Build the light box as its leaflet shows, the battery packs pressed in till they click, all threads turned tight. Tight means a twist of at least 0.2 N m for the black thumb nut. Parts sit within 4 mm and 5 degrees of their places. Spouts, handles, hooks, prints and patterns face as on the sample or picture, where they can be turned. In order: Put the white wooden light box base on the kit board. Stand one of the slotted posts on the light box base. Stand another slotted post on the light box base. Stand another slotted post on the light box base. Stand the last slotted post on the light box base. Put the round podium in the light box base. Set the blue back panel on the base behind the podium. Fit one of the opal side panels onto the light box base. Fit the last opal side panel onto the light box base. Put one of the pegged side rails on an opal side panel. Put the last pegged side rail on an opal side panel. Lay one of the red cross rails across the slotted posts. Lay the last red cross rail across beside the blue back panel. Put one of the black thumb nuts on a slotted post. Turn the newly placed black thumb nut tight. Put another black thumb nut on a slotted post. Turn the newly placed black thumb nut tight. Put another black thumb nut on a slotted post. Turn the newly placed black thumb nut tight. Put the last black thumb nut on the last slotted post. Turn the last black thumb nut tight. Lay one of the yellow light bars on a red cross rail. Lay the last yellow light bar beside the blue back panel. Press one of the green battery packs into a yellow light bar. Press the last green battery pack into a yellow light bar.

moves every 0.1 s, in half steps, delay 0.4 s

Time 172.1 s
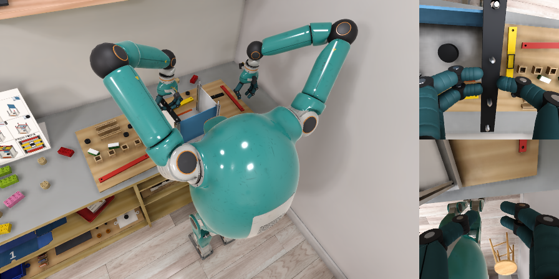C553 R558688457500600500589500545031t500475645i512523647m488523647e624599441 L471691432498599489418492444016t500518629i512485630m488485630e444598379

L500512500
hold
L500500500
L500496500
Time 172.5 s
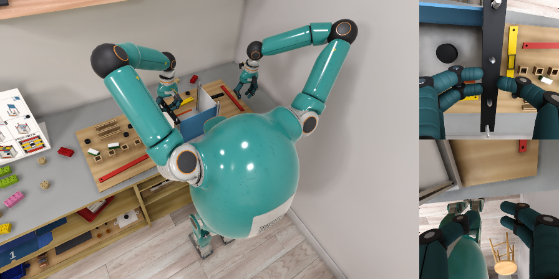C553 R558688457500600500589500545031t500475645i512523647m488523647e624599441 L471694432498599488418492444016t500518629i512485630m488485630e444599380

hold
L500498500
hold
hold
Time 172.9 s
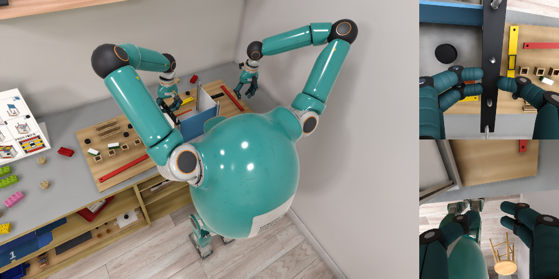C553 R558688457500600500589500545031t500475645i512523647m488523647e624599441 L471695432498599489417492444016t500518629i512485630m488485630e444599381

L500498500t500481488i500517490
L500496500t500490495i500509496m500508497
Lt500501500i500501500m500501500
L500496500t500502500i500498500m500499500
L500496500t500503500i500497500m500497500
Lt500503499i500496499m500496499
